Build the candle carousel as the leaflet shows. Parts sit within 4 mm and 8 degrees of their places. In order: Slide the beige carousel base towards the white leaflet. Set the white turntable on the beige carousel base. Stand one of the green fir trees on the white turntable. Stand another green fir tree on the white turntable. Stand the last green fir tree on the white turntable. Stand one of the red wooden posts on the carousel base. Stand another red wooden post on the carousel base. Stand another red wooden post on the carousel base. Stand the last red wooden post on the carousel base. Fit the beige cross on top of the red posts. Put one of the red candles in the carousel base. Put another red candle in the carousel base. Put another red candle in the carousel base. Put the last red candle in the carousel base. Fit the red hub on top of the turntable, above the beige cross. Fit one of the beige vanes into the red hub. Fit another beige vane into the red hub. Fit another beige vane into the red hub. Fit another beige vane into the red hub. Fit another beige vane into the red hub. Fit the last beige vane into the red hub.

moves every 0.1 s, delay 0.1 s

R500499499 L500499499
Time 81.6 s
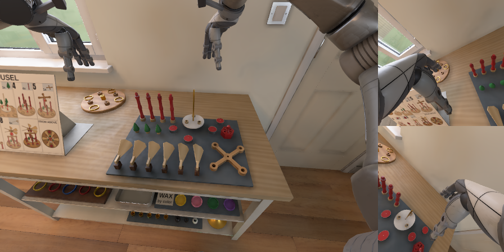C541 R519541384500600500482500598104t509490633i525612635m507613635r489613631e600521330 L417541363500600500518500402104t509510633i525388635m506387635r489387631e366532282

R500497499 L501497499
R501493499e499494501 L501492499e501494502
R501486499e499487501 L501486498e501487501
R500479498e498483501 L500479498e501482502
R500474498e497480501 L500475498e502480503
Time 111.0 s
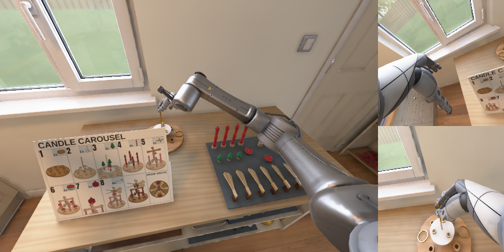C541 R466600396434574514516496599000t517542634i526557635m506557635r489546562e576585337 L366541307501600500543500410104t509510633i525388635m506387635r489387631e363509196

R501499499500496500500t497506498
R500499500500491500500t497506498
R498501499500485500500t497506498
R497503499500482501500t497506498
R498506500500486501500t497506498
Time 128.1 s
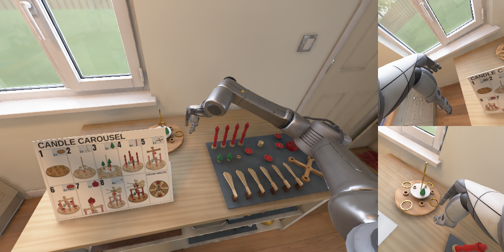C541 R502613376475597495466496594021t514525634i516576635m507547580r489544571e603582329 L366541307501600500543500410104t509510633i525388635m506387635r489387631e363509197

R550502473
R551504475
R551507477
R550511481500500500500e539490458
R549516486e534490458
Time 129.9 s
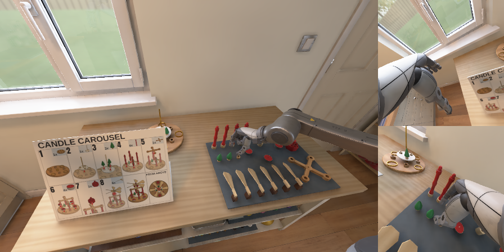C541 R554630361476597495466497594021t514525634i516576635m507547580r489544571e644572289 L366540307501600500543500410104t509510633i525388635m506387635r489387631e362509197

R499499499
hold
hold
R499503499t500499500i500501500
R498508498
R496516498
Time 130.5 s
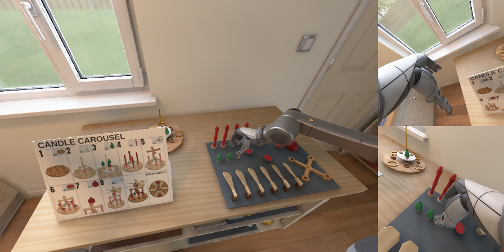C541 R553631361476597495466497594021t514525634i516576635m507547580r489544571e644572289 L366540307501600500543500410104t509510633i525388635m506387635r489387631e362509197

R494522498
R494524498500501500500
R495521498
R497514498
R499507498
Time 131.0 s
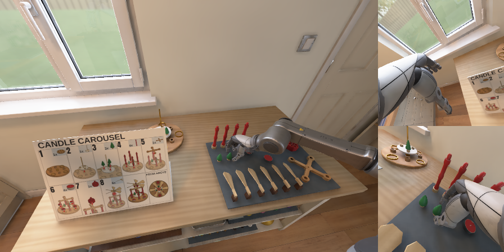C541 R550642360476597495467497594022t514524634i516577635m507547580r489544571e642580290 L366540307501600500543500410104t509510633i525388635m506387635r489387631e362509197

hold
hold
hold
Rt501504500i500497500
Rt501505500i500496500
Rt501505500i500496500
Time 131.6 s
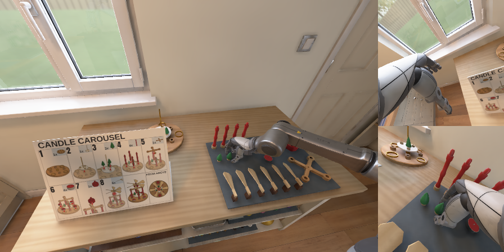C541 R550644360476597495467497594020t515526634i516576635m507547580r489544571e641582290 L366540307501600500543500410104t509510633i525388635m506387635r489387631e362509197

Rt501504500i500496500
Rt501503500i500496500
Rt501503500i500496500
Rt501503500i500496500
Rt500499500i500499500
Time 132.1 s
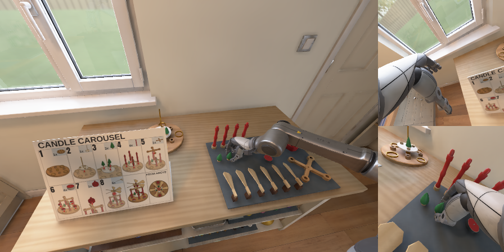C541 R550644360476597495467497594012t515531634i517571636m507547580r489544571e641582290 L366540307501600500543500410104t509510633i525388635m506387635r489387631e362509197

Rt500504499i500495499m500500499r500500499
Rt500508498i501491498m500500497r500500497
Rt501511497i502490497m500500496
Rt501511497r500500497
R500497499t501512497i501489497m500500497r500500497
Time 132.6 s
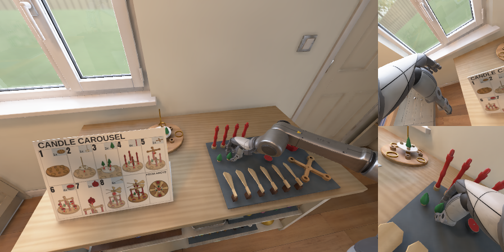C541 R550644360476597495467497594010t516532634i517569635m507547577r489544569e641582290 L366540307501600500543500410104t509510633i525388635m506387635r489387631e362509197

R500494499t501511497m500500497r500500497
R500487499t501511497m500500497r500500497
R499478500t501511497m500500497r500501497
R494472500t501511497m500500497r500501497
R486469500500499501500t501511497m500500497r500501497
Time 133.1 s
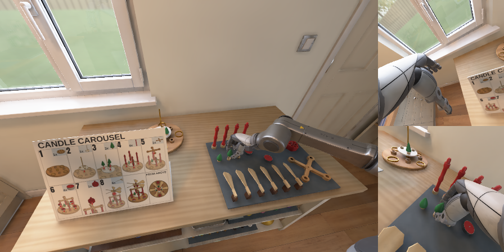C541 R550638360476597495467497594010t516532634i516569635m507547573r489544564e642579290 L366540307500600500543500410104t509510633i525388635m506387635r489387631e362509197

R476467502500498501500t501511497m500500497
R466467503500498500500t501511497m500501497r500501498
R459468504500497500500t501511497
R457469507500497500500t501511497r499501499
R457473512500497500500t501511497
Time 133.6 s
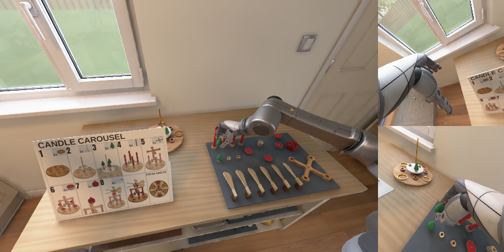C541 R533620362476597494463496593010t516532634i516569635m507548568r489546560e635577302 L366541307500600500543500410104t509510633i525388635m506387635r489387631e362509197

R458479519500497500500t501511498
R459484525500498500500t501511498
R459489530500498500500t501511497e456507535
R459494532501498500500t501511497e455508531
R459498533501498500500t500511497
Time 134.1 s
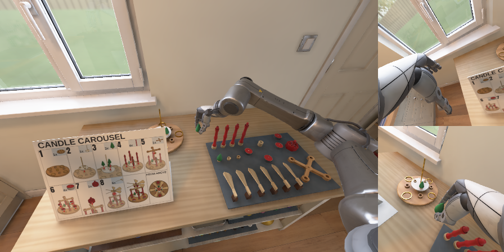C541 R509611374477597492459498591010t516532634i516569635m507548568r488546560e614579322 L366540307500600500543500410104t509510633i525388635m506387635r489387631e363509197

R459502532501498501500t500511497
R459506532501498501500t500511497
R459510531501498501500t500511497
R458514528502498500500t500511497
R459518526502498500500t500511497
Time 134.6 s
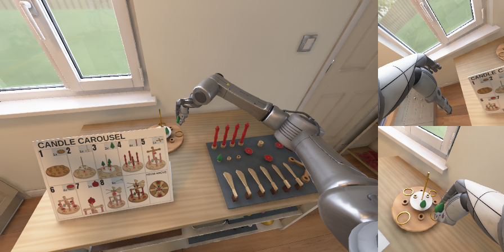C541 R485614392477597490454498589010t516532634i516569635m507548568r488546560e589581335 L366540307500600500543500410104t509510633i525388635m506387635r489387631e363509197

R459521524501498501500t500511497
R463522521501498501500t500511497e453510504
R470522517t500511497
R480519511502500501500t500511497
R491514506502500501500t500511497
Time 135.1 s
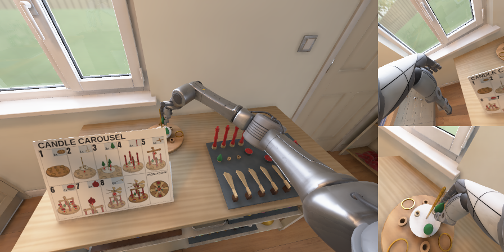C541 R465625402478597490451498587010t516532634i516569635m507548568r488546560e564584339 L367541307501600500543500410104t509510633i525388635m506387635r489387631e363509196

R499508503t500511497
Rt500511497
R502500499t500511497
Rt500511497
R501499499t500511497
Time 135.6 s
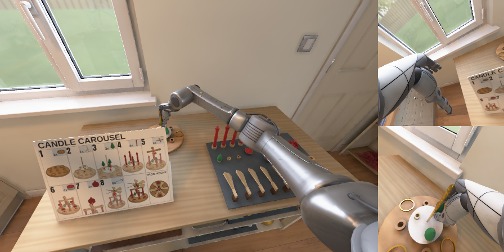C541 R463628404477597491451497587010t516532634i516569635m507548568r488546560e560585339 L367541307501600500543500410104t509510633i525388635m506387635r489387631e363509196

Rt500511497
Rt500511497
R502499499t500511497
Rt500511497
R502499499t500511497
Rt499511497
Rt499511497
Rt499511497
R501500500t499511497
R501501500t499511497
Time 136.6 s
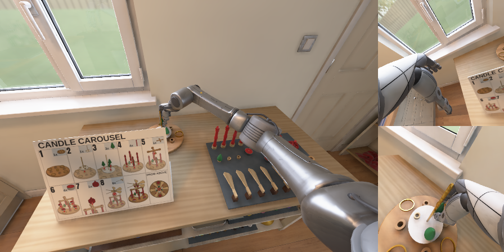C541 R464628404477597491451496587010t516532634i516569635m507548568r488546560e561585338 L367541307501600500543500410104t509510633i525388635m506387635r489387631e363509196

R501503499t499511497
R502506499t499511497
R501507499t499511497
R501506499t499511497
R501504499t499511497
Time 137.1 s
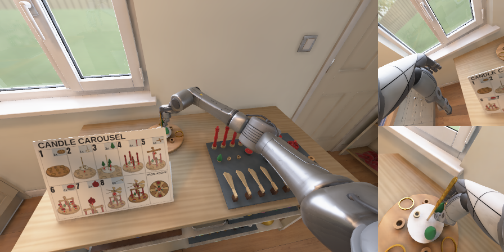C541 R464631404477597491451496587010t516532634i516569635m507548568r488546560e560587338 L367541307501600500543500410104t509510633i525388635m506387635r489387631e363509196

R502502499t499511497
R504500499t499511497
R506499498500501500500t499511497
R507499497500502500500t499511497
R508499497500503500500t499511497
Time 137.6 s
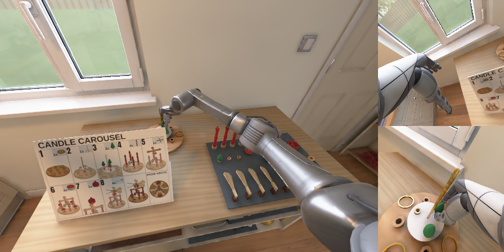C541 R465633404477597491451496587010t516532634i516569635m507548568r488546560e561588338 L367541307501600500543500410104t509510633i525388635m506387635r489387631e363509196

R509499496500503500500t499511497
R509499494500502500500t499511497
R510500493500503500500t499511497
R509500492499503500500t499511497
R508499491499503500500t499511497
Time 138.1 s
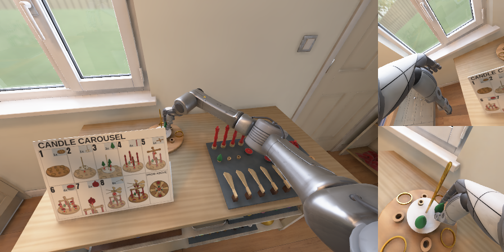C541 R469633402477597493456496590010t516532634i516569635m507548568r488546560e567588337 L367541307501600500543500410104t509510633i525388635m506387635r489387631e363509196

R507499490500503500500t499511497
R505499489500503500500t499511497
R503499488500503500500t498511497
R502500489500503500500t498511497
R501499490500502500500t498511497
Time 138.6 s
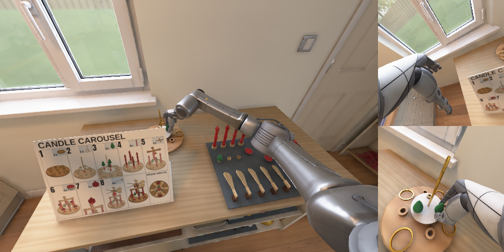C541 R472633397476597494461497592010t516532634i516569635m507548568r488546560e572589336 L366541307501600500543500410104t509510633i525388635m506387635r489387631e363509196

R500499491500502500500t498511497
R499499491499502500500t498511497e498505498
R498499492500502500500t498511497
R498499493500502500500t498511497
Rt498511497
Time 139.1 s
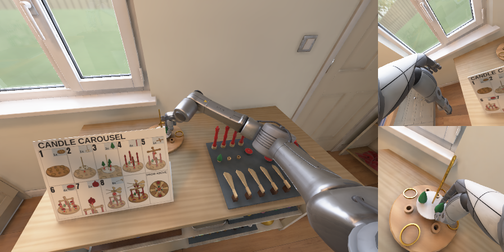C541 R471633392476597495465497594010t516532634i516569635m507548568r488546560e572591335 L366541307501600500543500410104t509510633i525388635m506387635r489387631e363509196

Rt498511497
R501499499t498511497
Rt498511497
Rt499508498i502491498
Rt499503499i500497499
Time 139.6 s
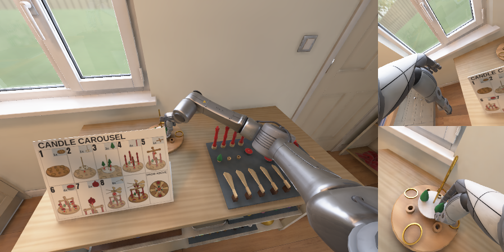C541 R471633392476597495466497594010t516532634i516569635m507548568r488546560e572591335 L366541307501600500543500410104t509510633i525388635m506387635r489387631e363509197

Rt500499500i500501500
hold
Rt500499500
Rt500499500i500501500
Rt500497500i500503500
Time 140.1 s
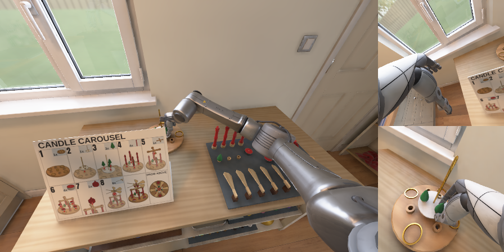C541 R471633392476597495466497594013t515530634i516571636m507548568r488546560e572591335 L366541307501600500543500410104t509510633i525388635m506387635r489387631e363509197

Rt499495500i500506500m500499503r500499503
Ri500504500m500498507r500499506
Rm500498508
Rm500500507r501499506
Rm500500503r501499505
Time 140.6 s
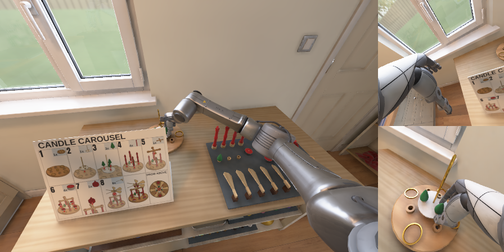C541 R471633391476597495466497594019t514526634i516576636m507546574r488545565e572591335 L366541307501600500543500410104t509510633i525388635m506387635r489387631e363509197

Rm500500502r500499504
R501495499m500500502r500499502
R501490499
R501482499m499501502
R502475498
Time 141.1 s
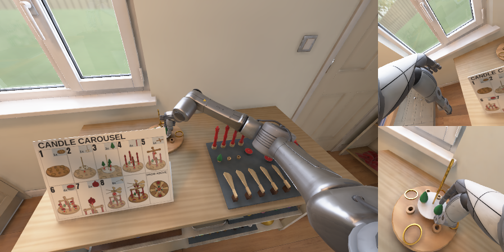C541 R471631391476597494466497594020t514525634i516576636m507546579r489543571e572590336 L366541307501600500543500410104t509510633i525388635m506387635r489387631e363509196

R509472496
R517472491
R528475485
R538481480e536496492
R544488475e542501486
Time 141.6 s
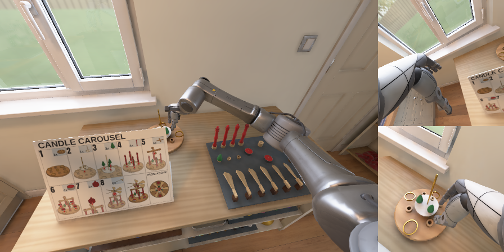C541 R478618388476597495467496594020t514525634i516576636m506547580r489543571e581583337 L367541307501600500543500410104t509510633i525388635m506387635r489387631e363509196

R546494471
R546499469
R546502468
R547503469
R548504472
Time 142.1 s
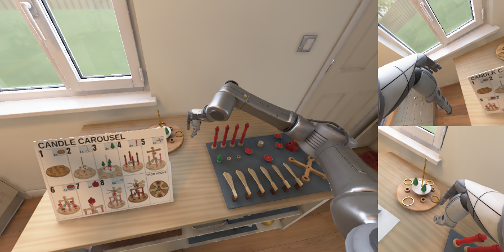C541 R504615372476597495467496594020t514525634i516576636m506547580r489543571e606583327 L366541307501600500543500410104t509510633i525388635m506387635r489387631e363509197

R550505475e546494465
R550507477e544492462
R549513481e540490461
R546519486e535491461
R538523491
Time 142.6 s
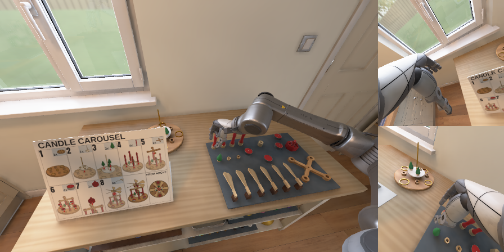C541 R530620360476597495467496594020t514525634i516576636m506547580r489543571e630578308 L366541307501600500543500410104t509510633i525388635m506387635r489387631e363509197

R529525494
R518520497
R508511498
R502505499
R501501499
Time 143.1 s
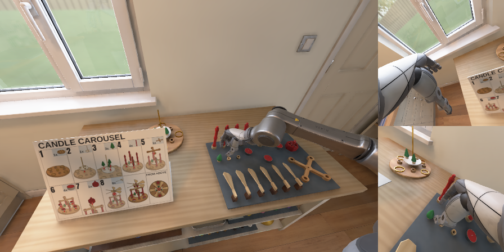C541 R541630358476597495466497594020t514525634i516576636m506547580r489543571e639577296 L366541307501600500543500410104t509510633i525388635m506387635r489387631e362509197

hold
hold
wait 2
R499500499
hold
hold
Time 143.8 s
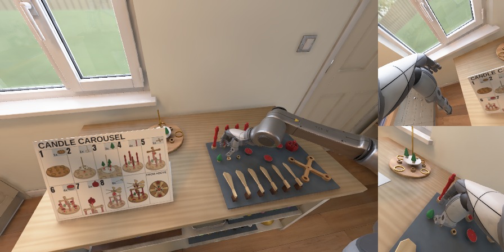C541 R541630358476597495466497594020t514525634i516576636m506547580r489543571e639577296 L366541307501600500543500410104t509510633i525388635m506387635r489387631e362509197

hold
R499503499t500499500i500501500
R498508499
R496516498
R494522498501500500500
R494523498
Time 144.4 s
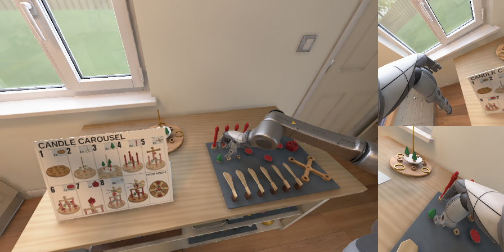C541 R540634358476597494466497594022t514525634i517577636m506547580r489543571e638580296 L366541307501600500543500410104t509510633i525388635m506387635r489387631e362509197

R495521498
R497514498
R499507499
R500502499
hold
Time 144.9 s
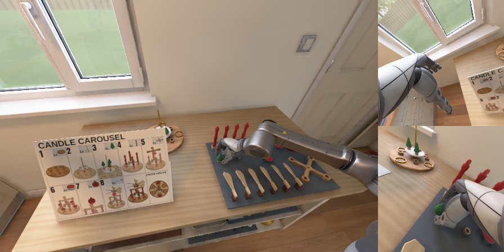C541 R538644358476597495466496594022t514525634i517577636m506547580r489543571e636587296 L366541307501600500543500410104t509510633i525388635m506387635r489387631e363509197

hold
R500499499
Rt500502500i499497500
Rt501505500i500494500
Rt501505500i500494500
Rt501505500i500493500
Rt501504500i500494500
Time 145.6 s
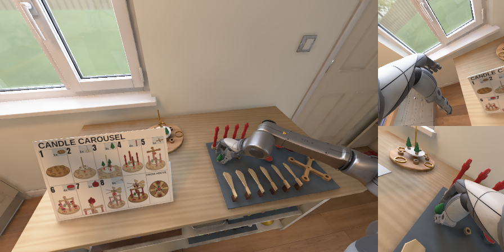C541 R538644358476597495466496594015t515529634i517573636m506547580r489543571e636587296 L366541307501600500543500410104t509510633i525388635m506387635r489387631e363509197

Rt500504500i500493500
Rt500502500i500496499
Rt500506498i501492497m500500498r500500499
Rt501511497i502489496m500500496r500500497
Rt501512496r500500497
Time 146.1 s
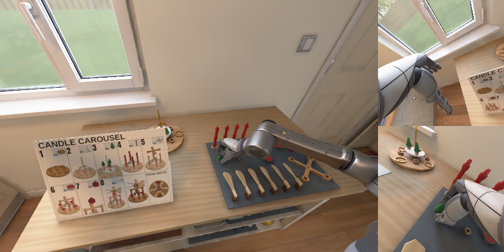C541 R538644358476597495466496594011t515530635i517568636m506547580r489543571e636587296 L366541307501600500543500410104t509510633i525388635m506387635r489387631e363509197

Rt501513497i501489497m500500497r500500497
R500495499t501512497i501489497m500500497r500500497
R500490499t501512497m500500497r500500497
R500483499t501512497m500500497r500501497
R498477500500499500500t501512497m500500497r500501497
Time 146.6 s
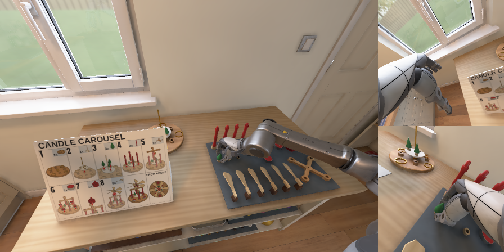C541 R538642358476597495466496594010t515531634i516568636m507547574r489543565e636586296 L366541307501600500543500410104t509510633i525388635m506387635r489387631e363509197

R491472502t501512497m500500497r500501497
R482471504500498500500t501512497m500500497
R470473508500497500500t501512497m500500497r500501498
R462477512500497500500t501512497m500501497
R459481518500497500500t501512497r500502499
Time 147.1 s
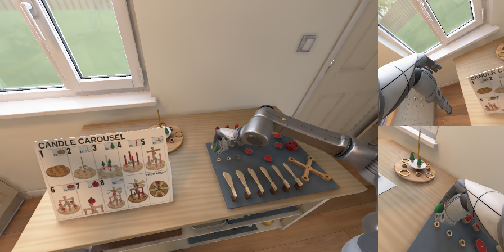C541 R530628360476597495464496593010t515531634i516568636m507548569r489545561e631582305 L366541307500600500543500410104t509510633i525388635m506387635r489387631e362509197

R459485524500497500500t501512497
R459490528501497500500t501512497e459509533
R460493531501497500500t501512497e457507531
R461494532501497500500t501512497e457504528
R461494533501497500500t501512497e456502526
